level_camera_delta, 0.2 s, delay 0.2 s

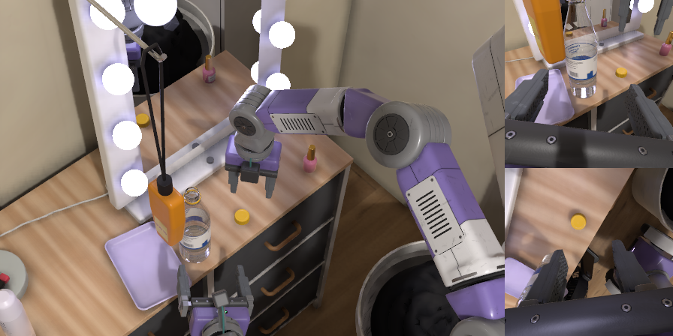R 35 1318 879, 0 100 0, 99 0 -17, 56. L -38 1332 698, -17 25 95, 97 20 12, 94. Camera 2176, 2 82 57, 100 -3 0

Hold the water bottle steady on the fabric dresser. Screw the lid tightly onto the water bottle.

R487551511500458500500 L496539533515471480500
